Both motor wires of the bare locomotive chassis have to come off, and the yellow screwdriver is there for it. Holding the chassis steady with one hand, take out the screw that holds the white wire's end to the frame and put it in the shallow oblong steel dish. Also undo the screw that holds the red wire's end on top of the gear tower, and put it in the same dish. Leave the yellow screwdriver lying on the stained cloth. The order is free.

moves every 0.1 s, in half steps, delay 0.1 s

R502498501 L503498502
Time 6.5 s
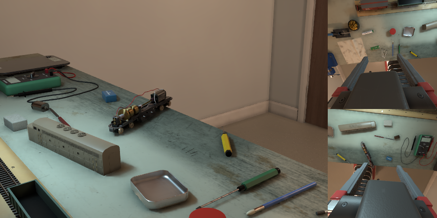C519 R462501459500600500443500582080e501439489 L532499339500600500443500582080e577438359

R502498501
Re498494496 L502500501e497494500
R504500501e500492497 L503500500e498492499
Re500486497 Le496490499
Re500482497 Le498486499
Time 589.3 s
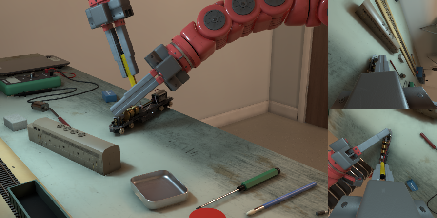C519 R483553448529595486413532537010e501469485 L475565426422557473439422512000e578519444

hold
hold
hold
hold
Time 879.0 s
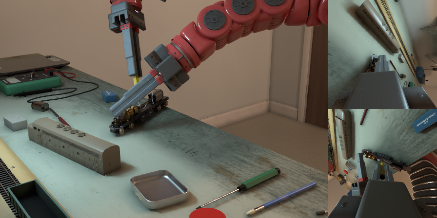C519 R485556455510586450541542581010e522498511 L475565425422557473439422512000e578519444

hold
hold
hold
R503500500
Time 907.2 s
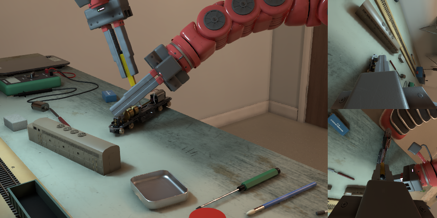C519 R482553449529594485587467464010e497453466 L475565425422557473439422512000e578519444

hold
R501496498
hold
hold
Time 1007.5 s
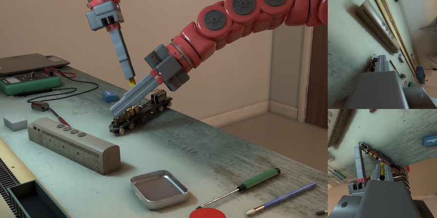C519 R483554448528595484504515599010e501457464 L475565425422557473439422512000e578519444

hold
hold
hold
hold
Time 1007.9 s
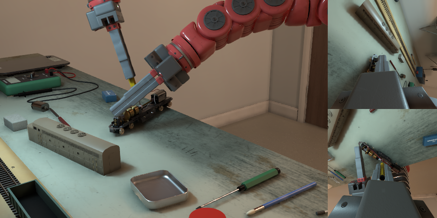C519 R483554448528595484504515599010e501457464 L475565425422557473439422512000e578519444

R502496501
hold
hold
hold
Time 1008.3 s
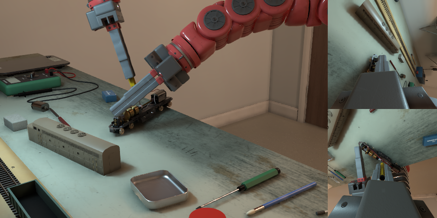C519 R483554448528595484504515599010e501457464 L475565425422557473439422512000e578519444

hold
R504498501
hold
R503498500
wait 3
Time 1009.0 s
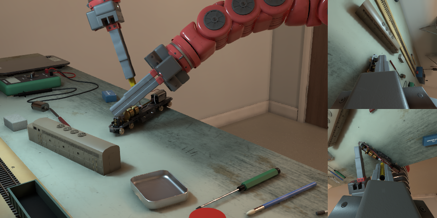C519 R483554448528595484504515599010e501457464 L475565425422557473439422512000e578519444

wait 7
R503498500
hold
hold
hold
hold
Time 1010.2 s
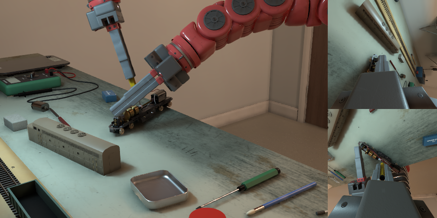C519 R483554448528595484504515599010e501457464 L475565425422557473439422512000e578519444

hold
R503498500
hold
hold
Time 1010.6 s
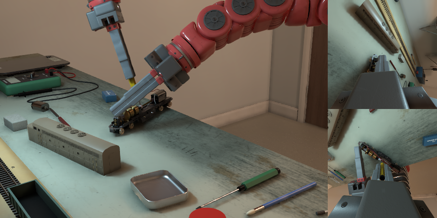C519 R483554448528595484504515599010e501457464 L475565425422557473439422512000e578519444

hold
hold
R502498497498484503500
R501498498493472505500
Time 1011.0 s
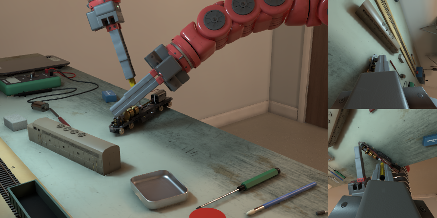C519 R483554448528595484504515599010e501457464 L475565425422557473439422512000e578519444

R503498500493474505500
R503498500495484503500
hold
hold
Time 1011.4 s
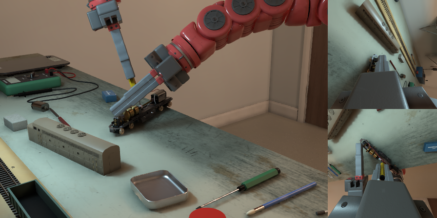C519 R483554448528595485491518598010e501456463 L475565425422557473439422512000e578519444

hold
hold
R503498500496486502500
R502498501492474504500
R502498501492474504500e501508498
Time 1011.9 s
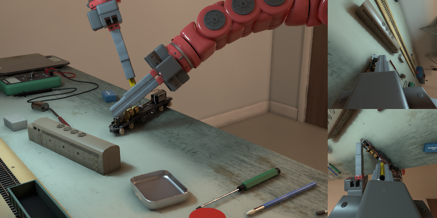C519 R483554448528595485489519598010e501456463 L475565425422557473439422512000e578519444

hold
hold
hold
hold
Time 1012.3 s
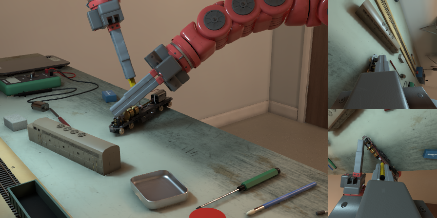C519 R483554448528595485478522595010e501457464 L475565425422557473439422512000e578519444

R503498500495486503500
R503498500492472504500
R503498500492474504500
hold
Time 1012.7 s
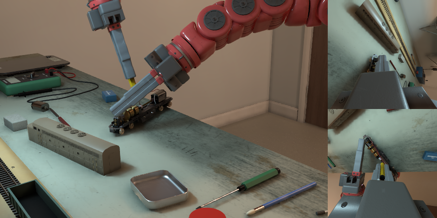C519 R483554448528595484472524593010e501456464 L475565425422557473439422512000e578519444

R502500501497494500500
hold
hold
R503498500
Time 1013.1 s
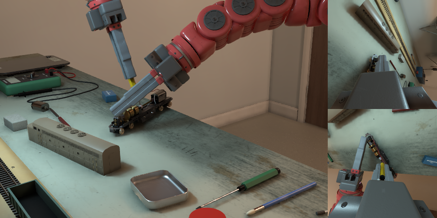C519 R483554448529595484465526590010e501456464 L475565425422557473439422512000e578519444

hold
R503498500499498502500
R502498497498486503500
R504498498493474505500
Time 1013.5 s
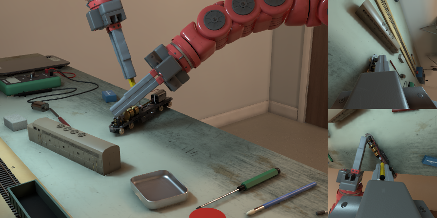C519 R483554448528595484465526590010e501456464 L475565425422557473439422512000e578519444

R503498500492474504500
hold
R502500501
hold
